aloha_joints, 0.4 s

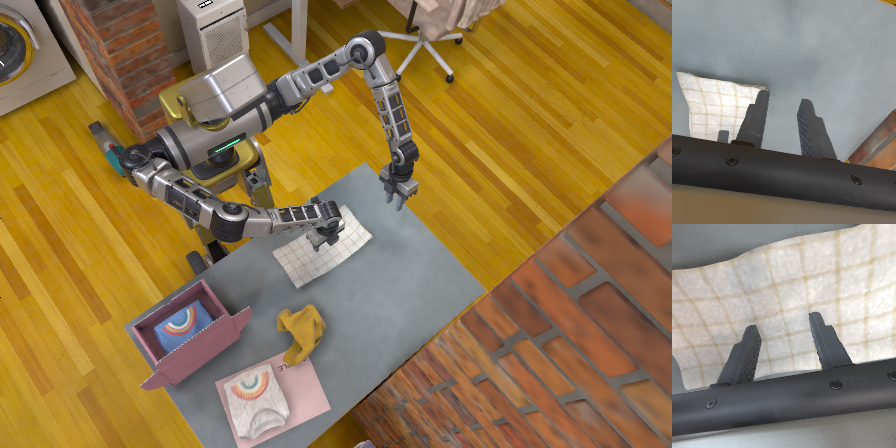R joints 97 -18 -117 65 -70 67 -105, 403 142 33, 0 0 -100, -5 100 0, 50. L joints -26 147 -7 105 -26 35 91, 449 362 152, 22 -11 -97, 97 11 21, 30. Torso joints 430. Base. Camera 874 -293 1546, -30 30 -90, 57 82 8
[-0.461, 2.563, -0.118, 1.828, -0.449, 0.605, 1.594, 0.27, 1.696, -0.310, -2.044, 1.141, -1.225, 1.170, -1.839, 0.45, 0.430, 0.000, 0.000, 0.000]

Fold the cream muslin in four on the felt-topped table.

[-0.455, 2.563, -0.118, 1.827, -0.448, 0.612, 1.593, 0.27, 1.626, -0.306, -2.023, 1.122, -1.303, 1.178, -1.828, 0.45, 0.427, 0.000, 0.000, 0.000]
